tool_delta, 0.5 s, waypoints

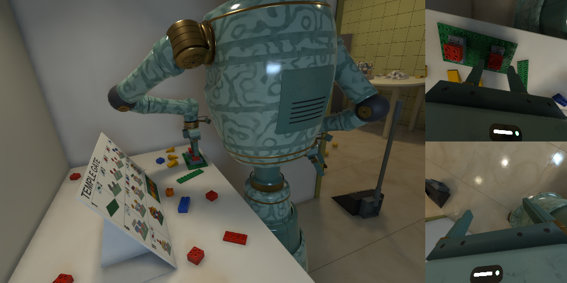R 465 508 874, 42 89 -18, -44 3 -90, 110. L -116 409 931, 0 100 1, 31 1 -95, 50. Base. Camera 1240, -3 37 93, 100 8 0

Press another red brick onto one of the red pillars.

R500500500 L457572466499500477500 B500500500
